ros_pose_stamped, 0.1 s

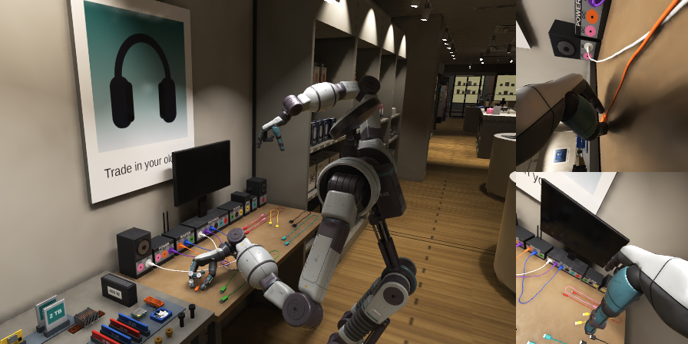R 583 -142 509, 0 0 -100, 100 0 0, 85, tips 21 -14 152, 22 129 153, 8 55 93. L 568 501 17, -17 72 -67, -93 -34 -13, 10, tips 18 -37 153, 23 -80 155, 8 -54 93. Base. Camera -321 1540 835, 49 -84 -24, -86 -50 1
right_pose: {position: {x: 0.5833, y: -0.1420, z: 0.5087}, orientation: {x: -0.708, y: -0.707, z: -0.001, w: 0.000}}
right_gripper: {position: 0.0854}
right_thumb: {thumb_x: 0.0214, thumb_y: -0.0139, thumb_z: 0.1518}
right_index: {index_x: 0.0218, index_y: 0.1294, index_z: 0.1526}
right_middle: {middle_x: 0.0084, middle_y: 0.0545, middle_z: 0.0932}
left_pose: {position: {x: 0.5683, y: 0.5005, z: 0.0171}, orientation: {x: -0.763, y: 0.502, z: 0.298, w: 0.279}}
left_gripper: {position: 0.0100}
left_thumb: {thumb_x: 0.0179, thumb_y: -0.0369, thumb_z: 0.1526}
left_index: {index_x: 0.0231, index_y: -0.0803, index_z: 0.1546}
left_middle: {middle_x: 0.0085, middle_y: -0.0544, middle_z: 0.0928}
base: {forward: 0.0000, left: 0.0000, turn_left: 0.000}

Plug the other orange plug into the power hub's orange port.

right_pose: {position: {x: 0.5841, y: -0.1409, z: 0.5083}, orientation: {x: -0.707, y: -0.707, z: 0.000, w: 0.000}}
right_gripper: {position: 0.0857}
right_thumb: {thumb_x: 0.0212, thumb_y: -0.0135, thumb_z: 0.1519}
right_index: {index_x: 0.0217, index_y: 0.1295, index_z: 0.1526}
right_middle: {middle_x: 0.0084, middle_y: 0.0545, middle_z: 0.0931}
left_pose: {position: {x: 0.5685, y: 0.5017, z: 0.0136}, orientation: {x: -0.763, y: 0.503, z: 0.297, w: 0.279}}
left_gripper: {position: 0.0115}
left_thumb: {thumb_x: 0.0216, thumb_y: -0.0352, thumb_z: 0.1535}
left_index: {index_x: 0.0229, index_y: -0.0808, index_z: 0.1553}
left_middle: {middle_x: 0.0080, middle_y: -0.0545, middle_z: 0.0920}
